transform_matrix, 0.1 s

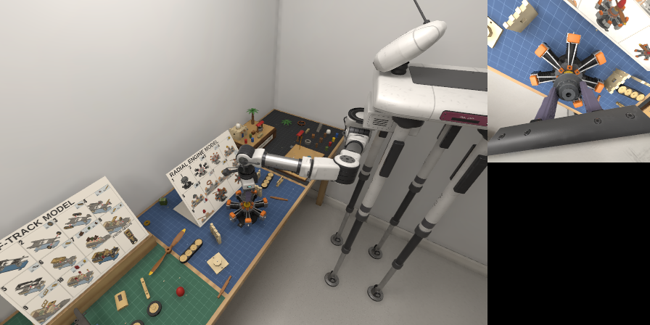R 640 422 162, 1 0 -100, 53 -85 1, 42. Base. Camera 355 1085 965, 31 -70 -65, -92 -38 -3
matrix: 0.848 0.530 0.006 0.640 0.530 -0.848 -0.003 0.422 0.003 0.006 -1.000 0.162; gripper: 0.042
base: 0.000 0.000 0.000

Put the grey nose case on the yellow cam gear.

matrix: 0.848 0.531 0.006 0.640 0.531 -0.848 -0.003 0.422 0.003 0.006 -1.000 0.157; gripper: 0.037
